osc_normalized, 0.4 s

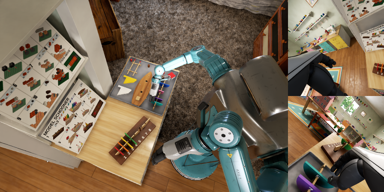R 308 -402 90, 9 12 -99, 65 74 15, 13, tips 15 33 124, 21 60 126, 4 61 126. L 448 71 670, 0 0 -100, -100 0 0, 96, tips 15 12 123, 21 -106 124, 4 -106 125. Base. Camera 568 146 1273, -15 -44 -88, -95 33 0

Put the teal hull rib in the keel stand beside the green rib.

[0.001, -0.006, -0.050, 0.001, -0.001, 0.015, 0.74, 0.000, 0.000, 0.000, 0.000, 0.000, 0.000, 0.000, 0.000, 0.000, 0.000, 0.000, 0.000, 0.000, 0.000, 0.000, -1.00, 0.000, 0.000, 0.000, 0.000, 0.000, 0.000, 0.000, 0.000, 0.000, 0.000, 0.000, 0.000]
